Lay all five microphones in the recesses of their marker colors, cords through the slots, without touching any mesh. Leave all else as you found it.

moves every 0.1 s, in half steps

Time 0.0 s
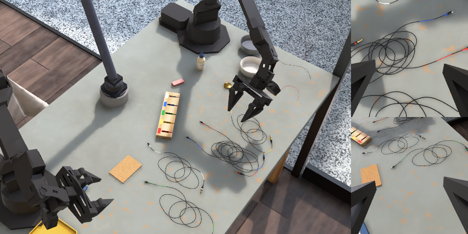C550 R470786425564561545556502417066 L567810512456577454444517581066

R504492498498500496500 L502478495495500498474
L488484492497508493500
L464492493502520486500
L433498494507538472500
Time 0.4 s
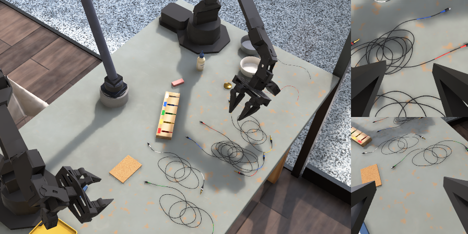C550 R470786425565561545556502417066 L565811513457580457448517584041

L404502494510554460500
L392502495510562449500
L393500497509566443500
L402496497507564439500
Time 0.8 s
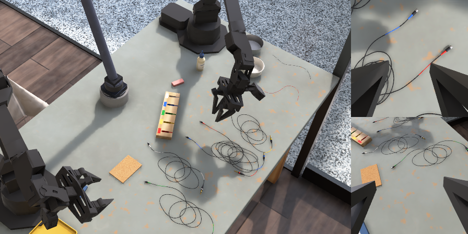C550 R470786425565561546556502417066 L549814513469592477484519597040

L409492494505564436500
L414486489499560432500
L415480484496558429500
L416476482492556431500
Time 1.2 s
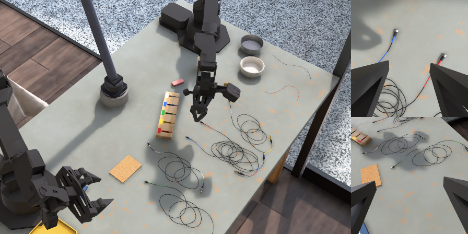C550 R470786425565561546556502417066 L535815514499599486523514596040

L417474479489552433500
L425478477487544438500
L434486478485536445500
L449492480487526458500
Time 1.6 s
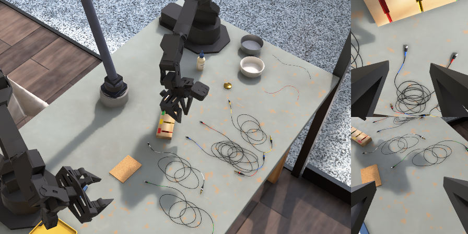C550 R470786425565561546556502417066 L523815512527594480549504587040

L464496484490516469500
L478492486492510482500
hold
hold
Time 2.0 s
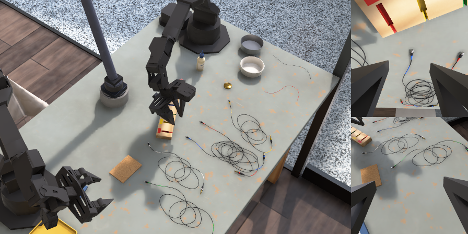C550 R470786425565561546556502417066 L520817512536590477554500584040

L495482489493500499500
hold
L493482490494500501480
L505494487493500499500
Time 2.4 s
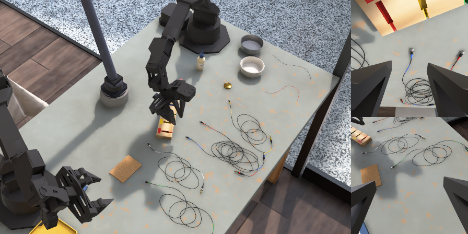C550 R470786425565561546556502417066 L521817511537590476554500584030

L525514482494498496500
L540532477493496494500
L555544477494496492500
L555538477494496492500
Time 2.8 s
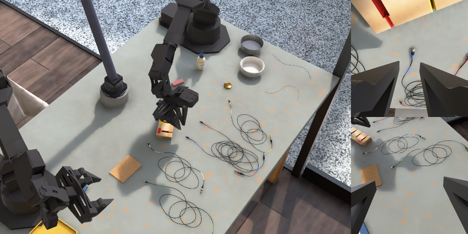C550 R470786425565561546556502417066 L525823509539588475554500584020

L544526480493496494500
L526512486494498496500
L515502491
hold
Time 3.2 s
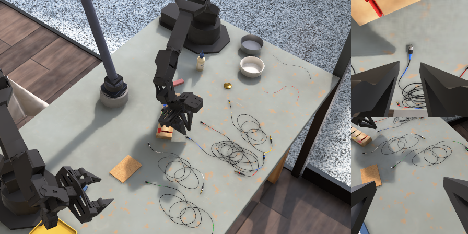C550 R470786425565561546556502417066 L529827507541587473553500585020

hold
L508492494497498499496
L512502492496498500500
L517512490
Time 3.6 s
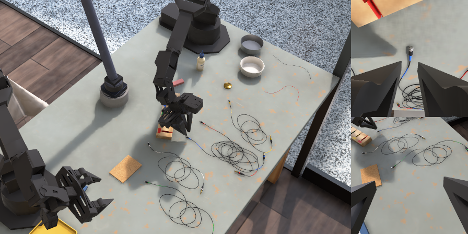C550 R470786425565561546556502417066 L529828507541587473553501585016

L519520489
L519522489496498502500
L515518491
L512510492
